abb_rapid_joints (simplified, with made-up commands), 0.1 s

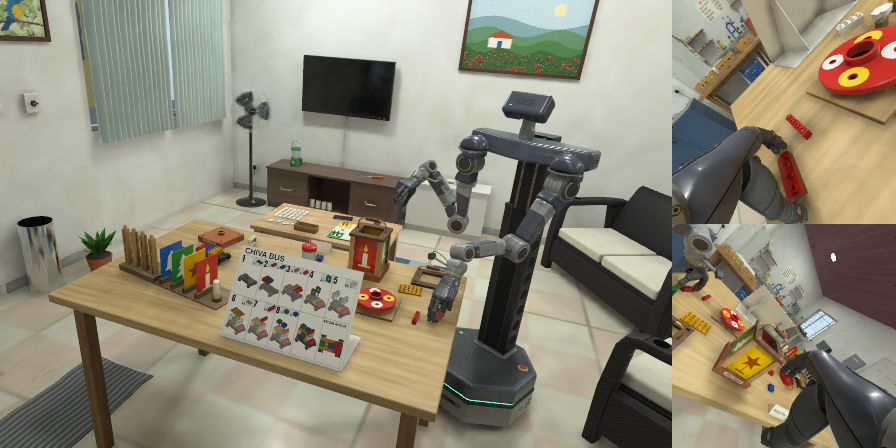R joints 85 6 -20 134 58 -97 -53, 349 -366 241, 46 -14 -88, 87 27 41, 80, tips 15 -1 124, 24 95 126, 6 95 125, -10 40 66, -21 39 60. L joints -20 37 12 57 -24 -60 28, 646 117 20, 0 0 -100, -97 -25 0, 82, tips 15 2 125, 24 -95 126, 6 -95 126, -10 -40 66, -21 -39 60. Torso joints 599. Base. Camera 1892 931 906, -62 -69 -37, -76 65 6
T_ROB_R: MoveAbsJ [85.4,5.9,-20.0,134.1,58.4,-96.5,-52.8], v10, fine, tool0;
T_ROB_R: g_MoveTo 80.4;
T_ROB_R: Set_thumb [15.3,-0.8,124.2];
T_ROB_R: Set_index [23.5,94.6,125.8];
T_ROB_R: Set_middle [6.2,94.6,125.5];
T_ROB_R: Set_ring [-10.0,40.5,65.9];
T_ROB_R: Set_little [-21.1,39.3,59.7];
T_ROB_L: MoveAbsJ [-19.6,37.2,12.0,57.1,-23.7,-59.9,27.8], v10, fine, tool0;
T_ROB_L: g_MoveTo 81.7;
T_ROB_L: Set_thumb [15.3,1.9,124.8];
T_ROB_L: Set_index [23.6,-94.5,125.8];
T_ROB_L: Set_middle [6.2,-95.1,125.5];
T_ROB_L: Set_ring [-9.9,-40.1,66.4];
T_ROB_L: Set_little [-20.8,-39.0,59.6];
Set_torso [599.3];
Set_base [0.0,0.0,0.0];

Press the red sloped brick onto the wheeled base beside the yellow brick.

T_ROB_R: g_MoveTo 80.5;
T_ROB_R: Set_thumb [15.5,-1.3,124.2];
T_ROB_R: Set_index [23.5,95.4,125.8];
T_ROB_R: Set_middle [6.2,94.5,125.5];
T_ROB_R: Set_ring [-10.1,40.1,65.4];
T_ROB_R: Set_little [-20.8,39.3,59.9];
T_ROB_L: g_MoveTo 74.8;
T_ROB_L: Set_thumb [15.3,-1.1,124.8];
T_ROB_L: Set_index [23.6,-91.5,125.8];
T_ROB_L: Set_middle [6.2,-90.1,125.5];
T_ROB_L: Set_ring [-10.0,-40.2,66.7];
T_ROB_L: Set_little [-20.5,-39.0,59.2];
Set_base [-0.1,-0.2,0.0];
